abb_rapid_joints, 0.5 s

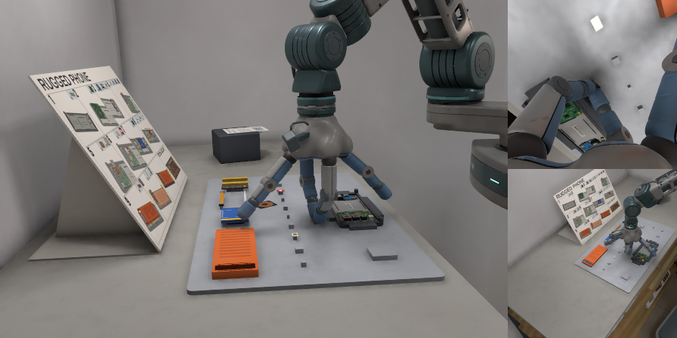R joints 39 -83 34 96 0 50 113, 489 185 25, 0 0 -100, 35 -94 0, 0, tips 0 -8 158, 124 0 138, 0 7 158, -123 0 138. Torso joints 536. Camera 524 933 286, 9 -97 -24, -100 -8 -4
MoveAbsJ [38.9,-82.8,34.0,96.4,-0.2,49.7,113.3], vmax, fine, tool0;
g_MoveTo 0.0;
Set_thumb [0.0,-8.0,157.6];
Set_index [123.8,0.0,138.4];
Set_middle [0.0,7.0,157.8];
Set_ring [-123.5,0.0,138.2];
Set_torso [536.1];

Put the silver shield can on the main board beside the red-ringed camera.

MoveAbsJ [38.8,-82.6,33.0,96.3,-0.2,50.8,113.3], vmax, fine, tool0;
Set_thumb [0.0,8.4,147.7];
Set_index [110.6,0.0,148.7];
Set_middle [0.0,-17.9,140.9];
Set_ring [-111.2,0.0,147.9];
